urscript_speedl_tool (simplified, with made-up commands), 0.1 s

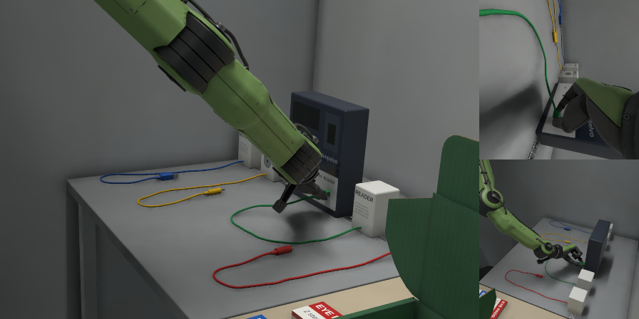R 174 436 1243, 65 61 45, -51 -9 86, 2, tips 14 34 124, 17 59 125, 6 45 63, -10 43 56. Base. Camera 484, 1 29 96, 100 -4 0

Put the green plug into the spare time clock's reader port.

speedl(in_tool([0.023, -0.002, 0.025, 0.05, -0.04, 0.01]), a=5)
rq_move(255)
set_thumb([0.013, -0.005, -0.001])
set_index([0.000, 0.000, 0.000])
set_middle([0.000, -0.001, -0.010])
set_ring([0.000, -0.001, -0.010])
set_base([0.000, 0.000, 0.00])
